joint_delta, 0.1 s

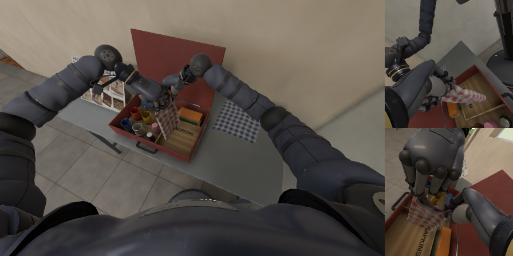R joints 59 15 -57 90 64 -67 2, 550 76 297, -4 16 -99, 51 85 12, 0, tips 14 40 125, 25 48 125, 6 50 126, -10 43 56, -22 42 51. L joints 70 45 -67 98 116 -79 -70, 468 116 324, 4 -15 -99, 45 89 -12, 0, tips 14 -41 124, 25 -48 125, 6 -43 123, -10 -43 56, -22 -42 51. Torso joints 830. Base. Head -3 58. Camera 119 -3 727, 53 -3 -85, -5 -100 0

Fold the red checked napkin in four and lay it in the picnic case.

R528464503462503492502500t505537480i493483492m498481488r500500500l501499501 L513511518473526464481501t505468483i493517491m498511492r500501500l500500501 E500499
